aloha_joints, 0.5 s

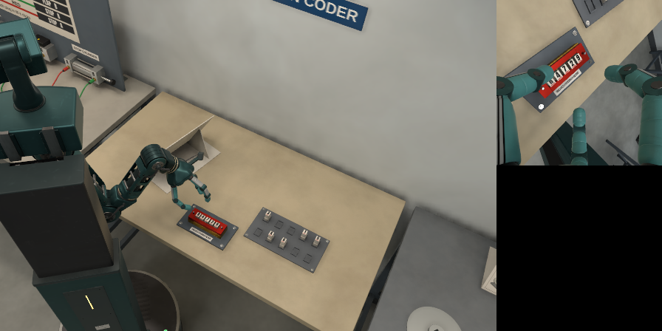R joints 86 7 139 14 -110 104, 69 -380 150, -41 -46 -79, -91 30 29, 70, tips 0 -43 152, 37 22 152, -38 22 152. Torso joints 716. Base. Camera -797 -278 1343, 62 -19 -76, -22 -97 7
[1.499, 0.124, 2.422, 0.251, -1.919, 1.821, 0.47, 0.000, -0.043, 0.152, 0.037, 0.022, 0.152, -0.038, 0.022, 0.152, 0.716, 0.000, 0.000, 0.000]

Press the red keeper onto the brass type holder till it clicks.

[1.489, 0.134, 2.436, 0.247, -1.945, 1.836, 0.47, 0.000, -0.044, 0.152, 0.038, 0.022, 0.152, -0.037, 0.022, 0.152, 0.716, 0.000, 0.000, 0.000]
